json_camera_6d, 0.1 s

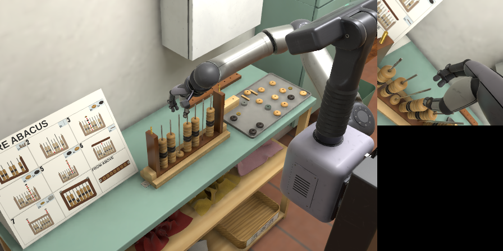R -27 -44 1358, 0 75 66, -70 -47 54, 32, tips 13 16 104, 20 61 106, 5 60 105, -8 34 51. Base. Camera 1086, 0 -75 -66
{"arm": {"position": [-0.027, -0.044, 1.358], "rotation": [-0.718, 0.464, -0.519, -0.696, -0.474, 0.539], "gripper": 0.032, "thumb": [0.013, 0.016, 0.104], "index": [0.020, 0.061, 0.106], "middle": [0.005, 0.060, 0.105], "ring": [-0.008, 0.034, 0.051]}, "base": [0.000, 0.000, 0.000]}

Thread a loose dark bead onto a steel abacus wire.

{"arm": {"position": [-0.007, -0.063, 1.352], "rotation": [-0.753, 0.438, -0.491, -0.658, -0.497, 0.566], "gripper": 0.036, "thumb": [0.013, 0.015, 0.104], "index": [0.020, 0.064, 0.106], "middle": [0.005, 0.063, 0.105], "ring": [-0.008, 0.034, 0.054]}, "base": [0.000, 0.000, 0.000]}
